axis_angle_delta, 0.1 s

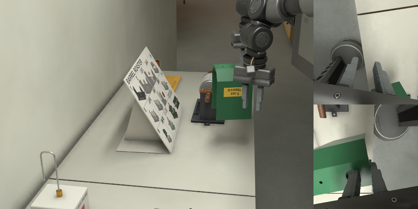R 383 57 292, 0 0 -100, -100 6 0, 20. L 434 295 248, 0 0 -100, 80 -61 0, 31. Base. Camera 817 1482 754, -7 -92 -38, -100 9 -3

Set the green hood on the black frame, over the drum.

right position: 0.6 -4.1 4.2; rotation: -0.03 -0.05 1.00 9.0; gripper: 0.0
left position: 0.0 -0.1 0.0; rotation: 0.87 -0.49 0.00 0.1
base: 0.0 0.0 0.0
